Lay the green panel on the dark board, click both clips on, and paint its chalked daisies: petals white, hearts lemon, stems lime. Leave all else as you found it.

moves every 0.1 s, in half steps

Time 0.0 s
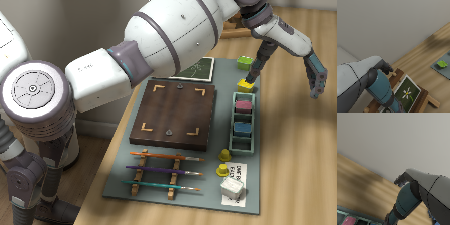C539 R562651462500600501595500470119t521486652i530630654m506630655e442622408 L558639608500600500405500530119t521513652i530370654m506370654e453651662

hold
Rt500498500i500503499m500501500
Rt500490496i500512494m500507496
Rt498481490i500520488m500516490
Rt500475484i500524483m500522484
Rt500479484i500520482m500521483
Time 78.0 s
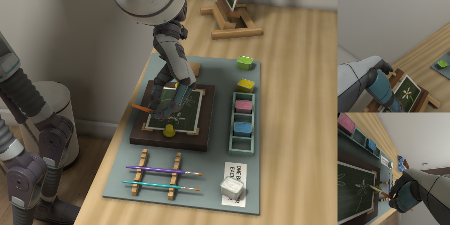C539 R491669460450576460563500422003t521544653i533568654m509569654e466555420 L558639608500600500405500530119t521513652i530370654m506370654e453651662

hold
hold
hold
R500502498
R499506494
R499508496
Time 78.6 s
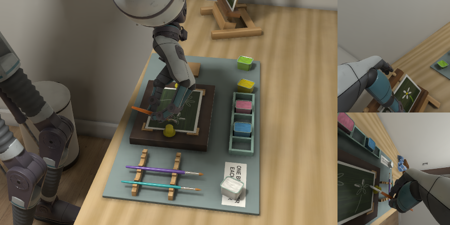C539 R490670459449576460563500422003t521544653i533568654m509569654e466555420 L558639608500600500405500530119t521513652i530370654m506370654e453651662

R500508498t501516495i499491497
R498506502
R497504507
R498502511
R498500511
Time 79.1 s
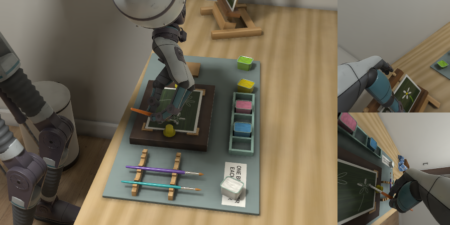C539 R490671460450576460563500422003t521544653i534568655m509569654e467556421 L558639608500600500405500530119t521513652i530370654m506370654e453651662

R498500511
R500498508
R501492506
R498486502
R482490500
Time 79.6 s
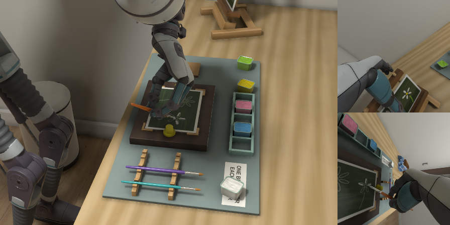C539 R490669462450576460563500422003t521544653i534568655m509569654e467556421 L558639608500600500405500530119t521513652i530370654m506370654e453651662

R467496499
R473500499
hold
hold
hold
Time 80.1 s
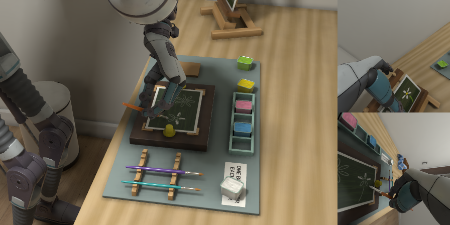C539 R485669462450576460563500422003t521544653i534568655m509569654e466556420 L558639608500600500405500530119t521513652i530370654m506370654e453651662

R500500500
hold
R498500500
hold
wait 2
R501508496
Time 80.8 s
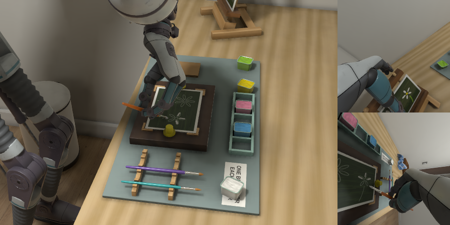C539 R485669462450576460563500422003t521544653i534568655m509569654e466556420 L558639608500600500405500530119t521513652i530370654m506370654e453651662

R502514491
R501516494
R502510498
R502506502
R505504503
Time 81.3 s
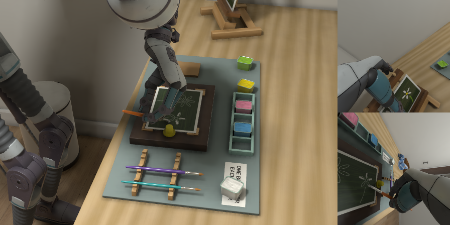C539 R486671461450576460563500422003t521544653i534568654m509569654e466557420 L558639608500600500405500530119t521513652i530370654m506370654e453651662

R507502503
R509500504t503516495m499492497
R509500504
R509500504
R507492503
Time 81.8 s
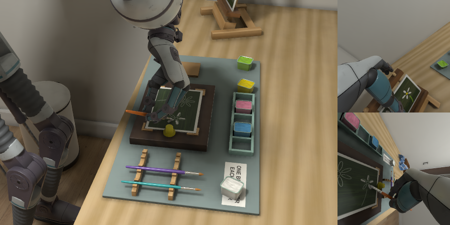C539 R488672462449576460563500422003t521544653i534568654m508569655e467558421 L558639608500600500405500530119t521513652i530370654m506370654e453651662

R501486506
R494490520
R488498531
R491500524
hold
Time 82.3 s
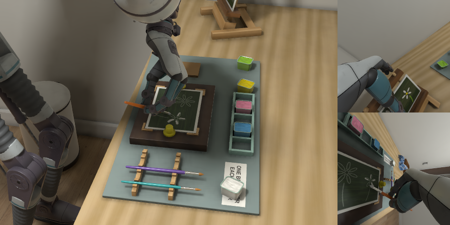C539 R486670467450576459563500422003t521544653i534568655m508569655e469558424 L558639608500600500405500530119t521513652i530370654m506370654e453651662

hold
hold
hold
hold
R498508500
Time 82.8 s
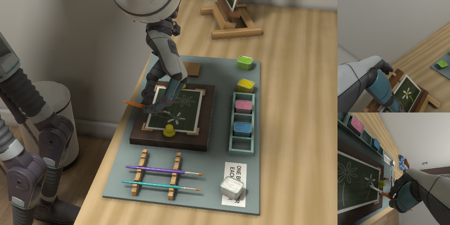C539 R486670467450576460563500422003t521544653i534568655m508569655e469558424 L558639608500600500405500530119t521513652i530370654m506370654e453651662

R498516500
R499514496
R505506493
R507502493
R507500493
